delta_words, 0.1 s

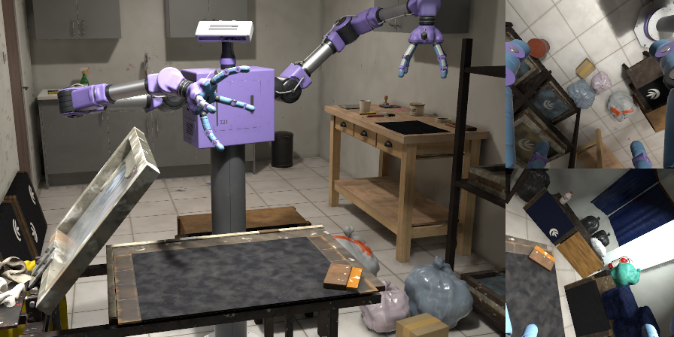R -55 290 1882, 84 30 -46, -44 -12 -89, 195, tips 0 -133 163, 133 0 164, 0 133 164, -133 0 164. L 674 217 2373, 0 100 0, -90 0 -44, 195, tips 0 110 179, 110 0 179, 0 -110 179, -110 0 179. Camera 795, 0 25 97, 100 1 0

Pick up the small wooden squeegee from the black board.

R right 14 down 22 away 3 tipaway 3 ccw 1 tipright 5t500500500i500500500m500500500r500500500 L right 0
